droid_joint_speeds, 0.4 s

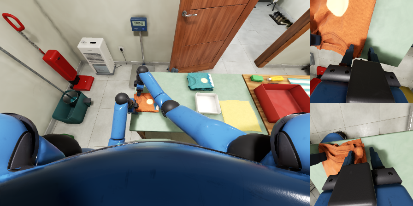R joints -30 40 53 15 -91 -59, 563 132 857, -9 24 -97, 100 1 -9, 49. L joints -6 -7 120 10 -105 -81, 405 141 853, 12 -19 -97, -99 -1 -12, 45. Torso joints 679. Base. Head 0 63. Camera 93 0 1584, 45 0 -89, 0 -100 0

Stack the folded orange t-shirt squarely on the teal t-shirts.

[-0.01, 0.09, -0.28, -0.01, 0.13, -0.02, 0.48, -0.02, 0.01, -0.09, -0.04, 0.04, 0.00, 0.52, 0.000, 0.000, 0.000, 0.000, 0.00, 0.00]
